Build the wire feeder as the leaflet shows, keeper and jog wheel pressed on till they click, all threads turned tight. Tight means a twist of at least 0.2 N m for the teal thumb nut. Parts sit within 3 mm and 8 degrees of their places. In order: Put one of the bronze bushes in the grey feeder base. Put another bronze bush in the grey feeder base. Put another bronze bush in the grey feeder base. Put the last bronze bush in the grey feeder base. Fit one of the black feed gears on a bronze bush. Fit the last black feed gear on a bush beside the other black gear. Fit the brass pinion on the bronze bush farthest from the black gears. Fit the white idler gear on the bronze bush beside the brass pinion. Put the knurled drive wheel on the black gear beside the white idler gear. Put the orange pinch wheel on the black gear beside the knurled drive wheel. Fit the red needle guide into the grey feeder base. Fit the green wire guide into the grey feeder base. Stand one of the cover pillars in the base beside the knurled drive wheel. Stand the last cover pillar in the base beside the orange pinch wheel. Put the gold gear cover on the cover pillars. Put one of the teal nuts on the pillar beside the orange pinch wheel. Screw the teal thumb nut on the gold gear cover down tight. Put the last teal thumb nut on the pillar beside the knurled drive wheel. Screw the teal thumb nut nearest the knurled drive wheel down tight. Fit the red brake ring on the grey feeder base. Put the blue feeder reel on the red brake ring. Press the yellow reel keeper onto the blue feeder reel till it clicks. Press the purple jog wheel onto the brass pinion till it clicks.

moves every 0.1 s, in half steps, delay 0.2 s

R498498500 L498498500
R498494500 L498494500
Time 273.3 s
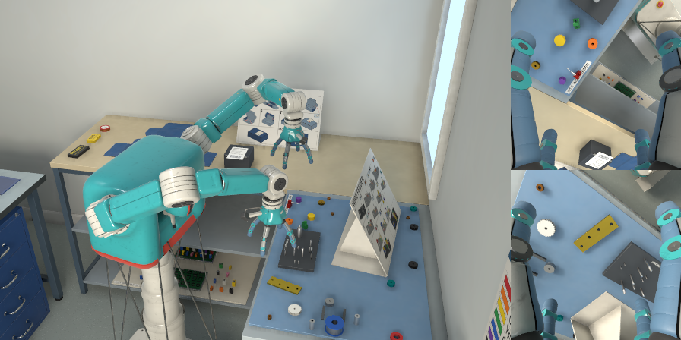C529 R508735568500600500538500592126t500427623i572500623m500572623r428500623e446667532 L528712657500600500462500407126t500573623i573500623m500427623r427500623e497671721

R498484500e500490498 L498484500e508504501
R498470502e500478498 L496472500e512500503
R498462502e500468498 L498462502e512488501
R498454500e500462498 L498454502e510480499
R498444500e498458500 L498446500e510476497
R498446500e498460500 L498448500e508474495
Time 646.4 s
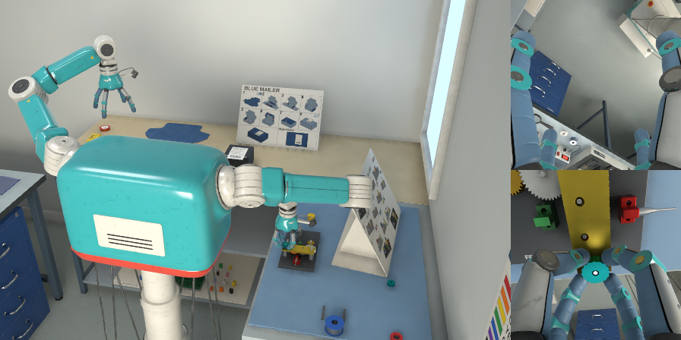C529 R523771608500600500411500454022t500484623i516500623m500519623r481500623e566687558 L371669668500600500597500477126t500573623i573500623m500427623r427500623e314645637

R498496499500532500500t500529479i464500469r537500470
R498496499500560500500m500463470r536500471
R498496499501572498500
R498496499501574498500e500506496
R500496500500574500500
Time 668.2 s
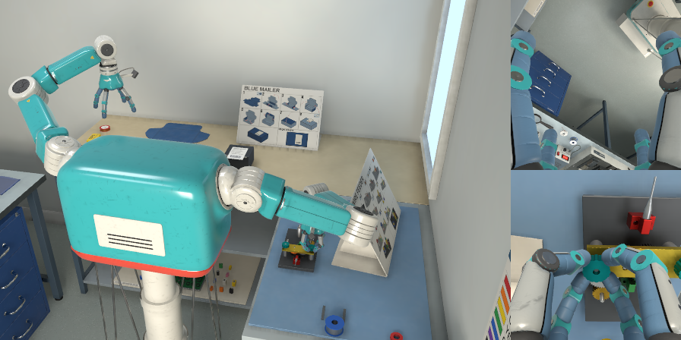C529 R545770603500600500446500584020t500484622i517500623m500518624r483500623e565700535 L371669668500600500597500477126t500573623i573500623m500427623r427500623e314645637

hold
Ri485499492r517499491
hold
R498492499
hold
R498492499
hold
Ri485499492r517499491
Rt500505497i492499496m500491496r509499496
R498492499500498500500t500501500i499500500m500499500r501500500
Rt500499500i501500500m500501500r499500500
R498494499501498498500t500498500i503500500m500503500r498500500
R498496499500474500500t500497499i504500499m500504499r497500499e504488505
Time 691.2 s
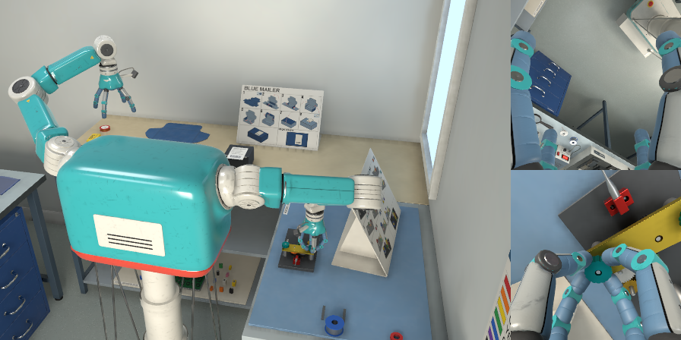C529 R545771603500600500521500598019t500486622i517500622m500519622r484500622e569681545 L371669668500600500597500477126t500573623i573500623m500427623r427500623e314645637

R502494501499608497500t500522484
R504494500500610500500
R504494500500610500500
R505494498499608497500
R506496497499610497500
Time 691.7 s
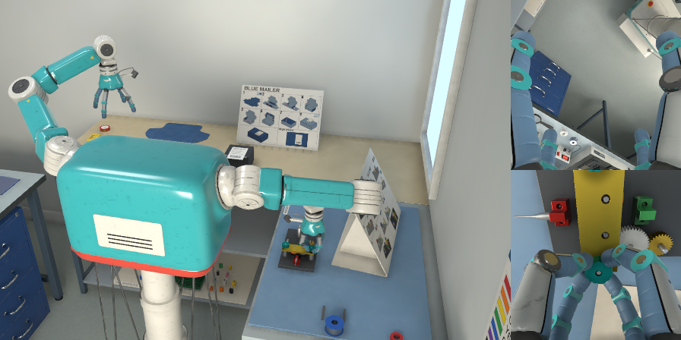C529 R544771603499600500594501533019t500487621i516500622m500519622r485500622e569684543 L371669668500600500597500477126t500573623i573500623m500427623r427500623e314645637

R506496497498608499500
R507494495498608499500
R505494494498608499500
R504496493498608499500e500502496
R504494493498608499500
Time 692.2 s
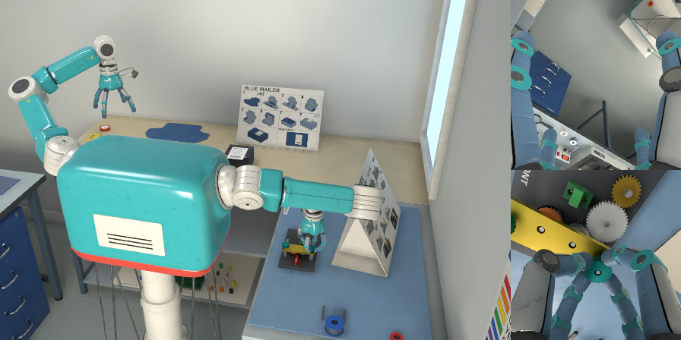C529 R544771604499600500577500436019t500486621i516500622m500518622r485500622e569687542 L371669669500600500597500477126t500573623i573500623m500427623r427500623e314645637

R504494493498610499500
R502496492498610499500
R502494492499608497500
R500494491498608499500
R499494493498608499500
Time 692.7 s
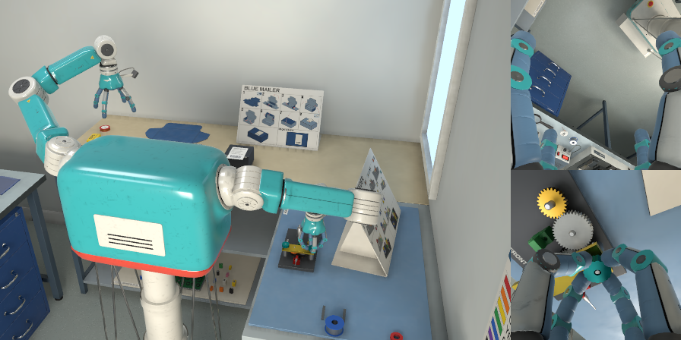C529 R545771604499600501485500401019t500486621i516500622m500518622r484500622e568689540 L371669669500600500597500477126t500573623i573500623m500427623r427500623e314645637

R499494493498608499500
R497494492498608499500
R497494494498608499500
R495494493497610501500
R494494495500610500500
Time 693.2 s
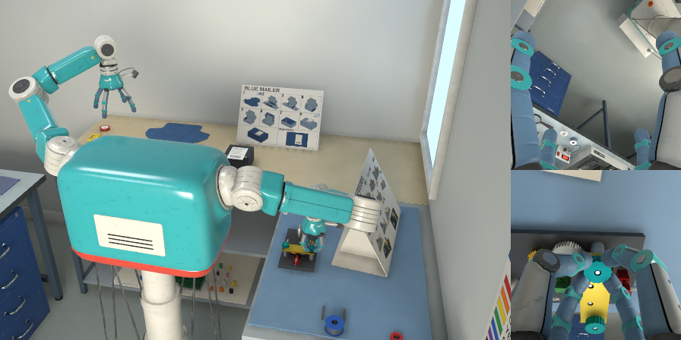C529 R545771604500600500408500461019t500486621i516500622m500519622r484500622e567693538 L371669669500600500597500477126t500573623i573500623m500427623r427500623e314645637

R494494495500608500500
R495494497500610500500i465500471m501462469r536500471
R496496500500604500500e495514497
R496496500500564500500
R498496499500524500500m500463470r537500470
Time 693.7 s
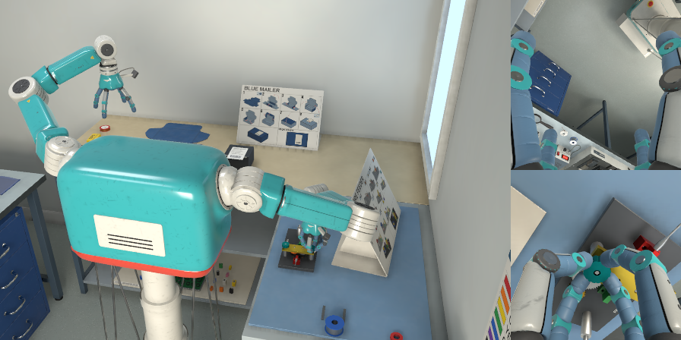C529 R545771603500600500419500558019t500486621i515500622m500518622r483500623e566698536 L371669668500600500597500477126t500573623i573500623m500427623r427500623e314645637

Ri466500473
hold
Rt500517489i474500482m500469479r531500480
Rt500506497i490500495m500488495r512500495
Rt500499500i501500500m500501500r499500500
Rt500498500i502500500m500502500r499500500
Rt500497500i503500500m500502500r498500500
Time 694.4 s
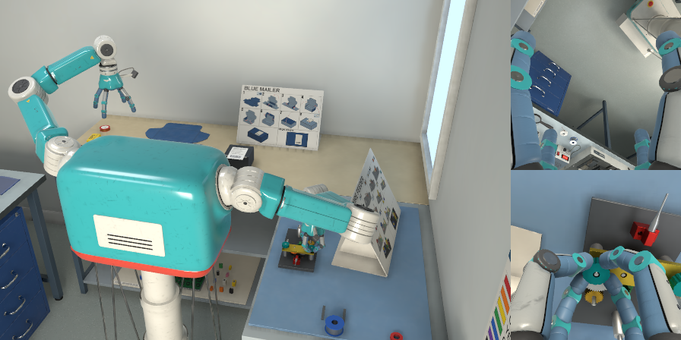C529 R545771602500600500431500573020t500486621i514500622m500520623r481500624e566698535 L371669668500600500597500477126t500573623i573500623m500427623r427500623e314645637

Ri501500499
hold
Rt500500499m500499500
hold
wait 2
R498496499500456500500i498500499
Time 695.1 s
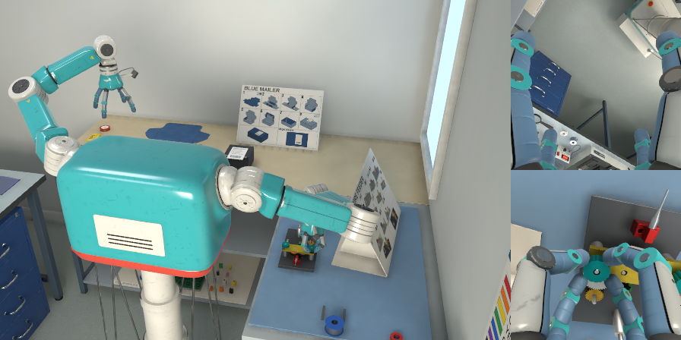C529 R545771603500600500432500573025t500482621i518500622m500521623r479500624e566698536 L371669668500600500597500477126t500573623i573500623m500427623r427500623e314645637

R498496499500412500500
R500498500500396500500i499500500
R500498500500398500500t500501500
R503498499502422501500
R503498499499450502500t500502500
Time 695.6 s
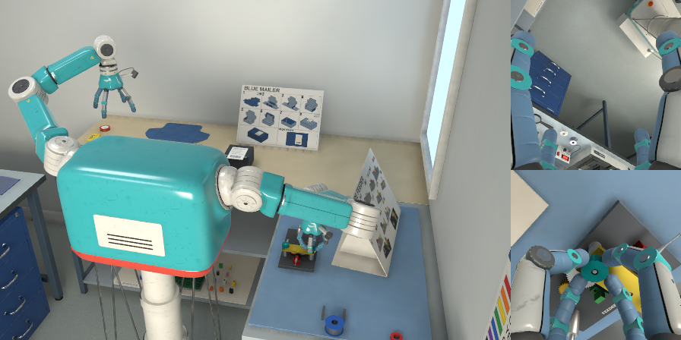C529 R545771603500600500400500510026t500482621i517500621m500521623r479500624e567695538 L371669668500600500597500477126t500573623i573500623m500427623r427500623e314645637

R503498499500474500500
hold
Rt500500499
Rt500499500
Rt500500502i499500501r506500499
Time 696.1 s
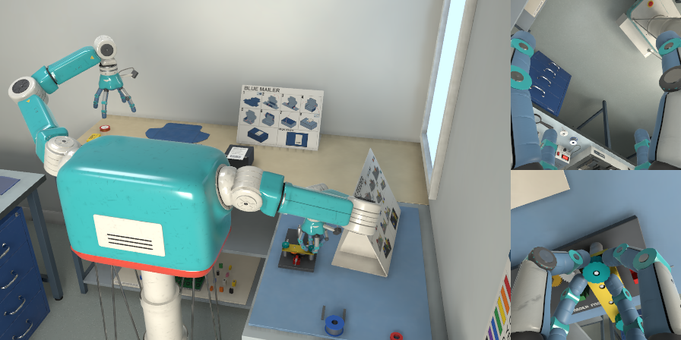C529 R545771603500600500401500486025t500483621i517500622m500521623r479500624e567693538 L371669668500600500597500477126t500573623i573500623m500427623r427500623e314645637

hold
R499498497500502500500t500501502i498500501m500501500r506500500
R499498497t500504500i502500500m500501500r500500499
R499498497500502500500t500505498i493500497m500492497r510500496
Rt500515491i477500486m500475487r526500484
R499498497500502500500t500524482i465500473m500464474r538500471
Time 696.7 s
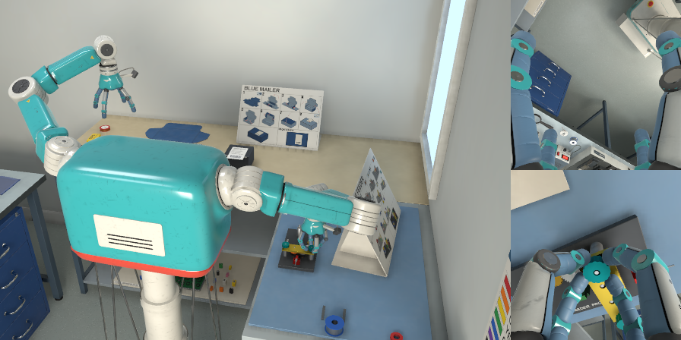C529 R545771603500600500401500487023t500485623i517500622m500521623r481500624e567693538 L371669668500600500597500477126t500573623i573500623m500427623r427500623e314645637

R499496497500504500500t500520486i471500479m500469479r533500476
R498496499500508500500t500518488i473500481m500470480r533500477
R498496499500534500500t500520486i470500478m500466476r536500473
R498494499500564500500t500522484i467500474m500463472r538500469
R498496499500578500500t500524483i465500471m500463471r539500467
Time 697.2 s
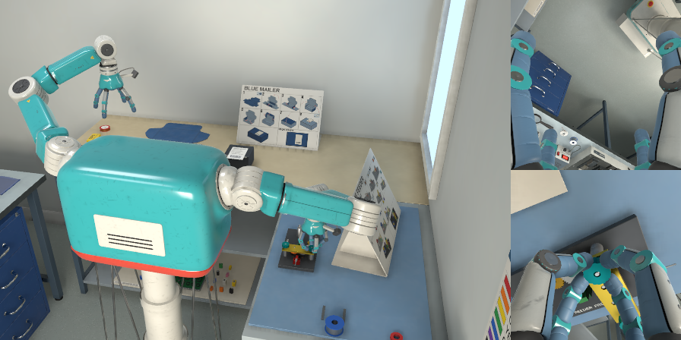C529 R545771603500600500400500499019t500487621i515500621m500519622r483500623e567694537 L371669668500600500597500477126t500573623i573500623m500427623r427500623e314645637

R500496500498584499500t500524482
R499494502500584500500t500523483i467500472r538500468
R499496506501580498500i469500474
R501496507501550498500t500521485m499462470r541500467
hold
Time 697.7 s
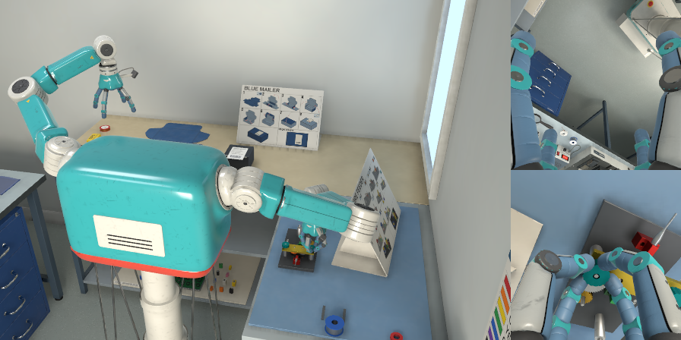C529 R545771602500600499425500567018t500489620i512500620m500520622r481500623e565698535 L371668668500600500597500477126t500573623i573500623m500427623r427500623e314645637

Rm499462470
R504496509500506500500i470501475m498462470
Ri470501475m498462470
Rt499521485i470501475m498462470r541501466
Rt499516489i476501482m498469479r534501477
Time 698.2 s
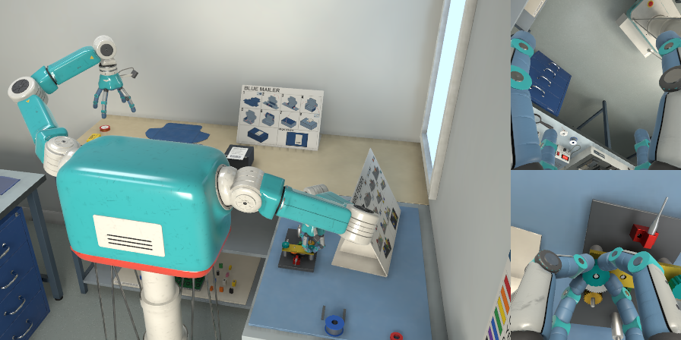C529 R545771602500600499430500572018t500489620i512500620m500520622r481500623e565699535 L371668668500600500597500477126t500573623i573500623m500427623r427500623e314645637

Rt500506497i491500495m499488495r513500494
Rt500499500i501500500m500501500r499500500
Rt500498500i502500500m500502500r499500500
R503496506t500497500i502500500m500502500r497500500
Rt500497500i501500499m500503500r495500500
R501496503t500487501i511500500m500509500r491500500
Rt500487501i513500500m500507500
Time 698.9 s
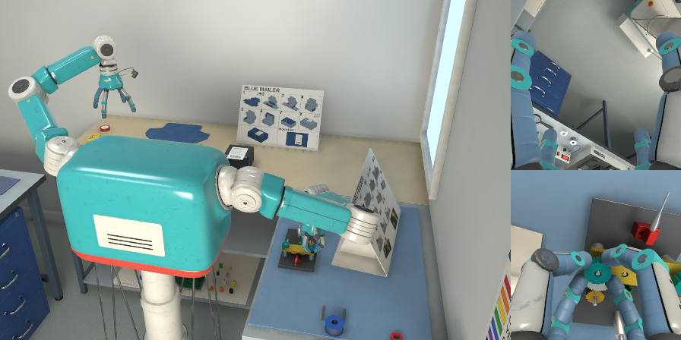C529 R545771603500600499432500573025t500485621i518500622m500523623r479500623e565699535 L371669668500600500597500477126t500573623i573500623m500427623r427500623e314645637

Rt500490502i513500501m500504501
Ri506500501m500501500
Rt500498501i501500501
hold
hold
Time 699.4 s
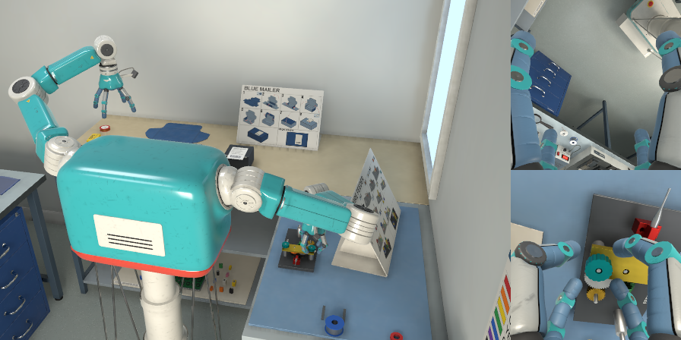C529 R545771603500600500432500573045t500471623i530500623m500529623r470500624e565699536 L371669668500600500597500477126t500573623i573500623m500427623r427500623e314645637

hold
R499496497
R500486496
R506476492
R520472479
R536472460
R551478441500494500500
R557484428500486500500
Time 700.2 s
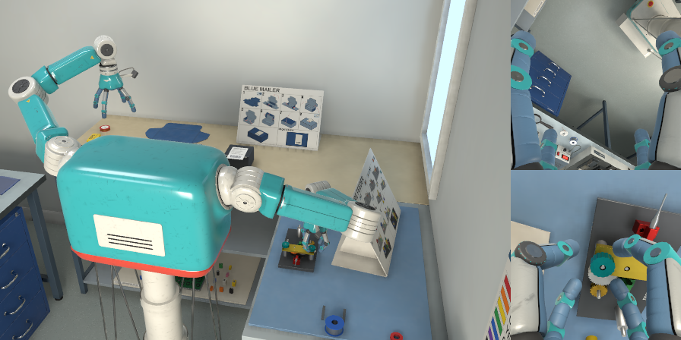C529 R548766600500600500432500573046t500471623i530500623m500529623r470500624e567691531 L371669668500600500597500477126t500573623i573500623m500427623r427500623e314645637

R562490424500482500500
R565494428500482500500
R570496430
R573498437500502500500
R570500448500510500500
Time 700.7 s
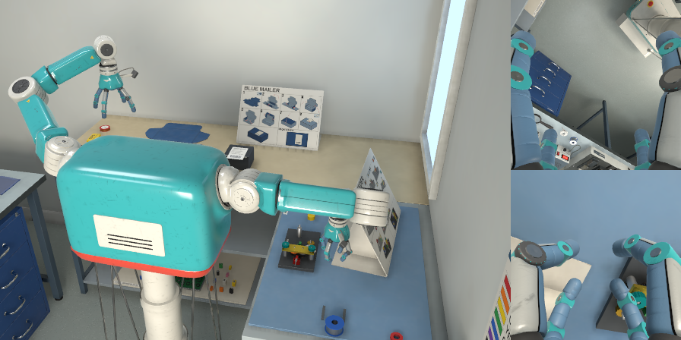C529 R565764581500600500423500564046t500471623i530500623m500529623r470500624e567668519 L371669668500600500597500477126t500573623i573500623m500427623r427500623e314645637

R562500458500516500500
R551500468500516500500
R537498476501512498500
R520498488501508498500
hold
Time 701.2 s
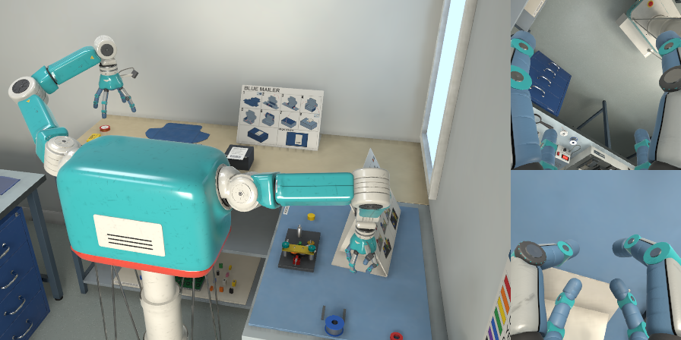C529 R582764569500600500430500571046t500471623i530500623m500529623r470500624e566659519 L371669668500600500597500477126t500573623i573500623m500427623r427500623e314645637

hold
hold
hold
B499500500
B491500502
B477500504
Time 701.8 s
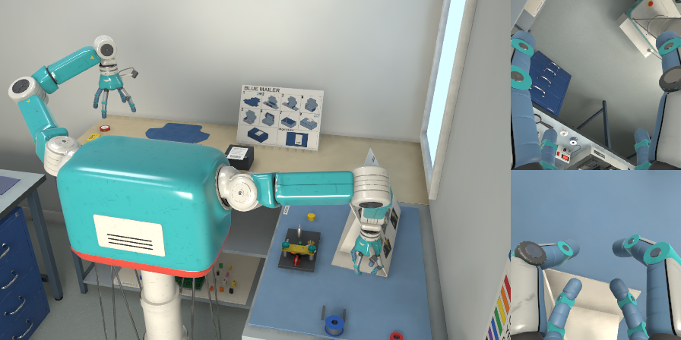C529 R583764568500600500432500573046t500471623i530500623m500529623r470500624e566659519 L371669668500600500597500477126t500573623i573500623m500427623r427500623e314645637

B463500507
R498494487 B453500509
B450500510
B452500511
B460500511
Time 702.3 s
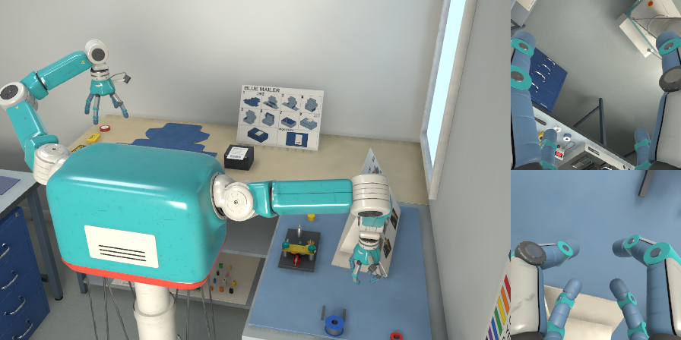C529 R578764550500600500430500572046t500471623i530500623m500529623r470500624e562659501 L364668646500600500598500478126t500573623i573500623m500427623r427500623e307645614

B473500508
B487500504
hold
hold
hold
